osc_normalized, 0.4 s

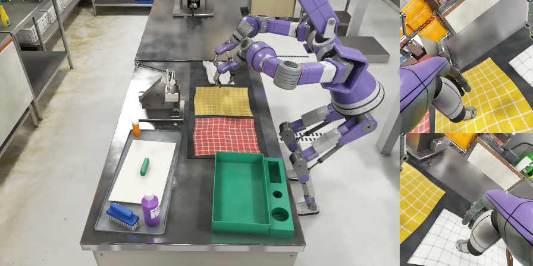R 570 -106 87, 0 0 -100, 100 1 0, 30, tips 15 24 124, 21 70 125, 4 70 125, -13 70 122. L 568 69 87, 0 0 -100, -100 -1 0, 30, tips 15 -24 124, 21 -69 125, 4 -69 126, -12 -70 122. Base. Camera 697 1522 958, -1 -77 -63, -100 0 0

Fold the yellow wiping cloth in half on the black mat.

[0.000, 0.000, 0.000, 0.000, 0.000, 0.000, 0.36, 0.000, 0.000, 0.000, 0.000, 0.000, 0.000, 0.000, 0.000, 0.000, 0.000, 0.000, 0.000, 0.000, 0.000, 0.000, 0.000, 0.000, 0.000, 0.37, 0.000, 0.000, 0.000, 0.000, 0.000, 0.000, 0.000, 0.000, 0.000, 0.000, 0.000, 0.000, 0.004, 0.355, 0.002]
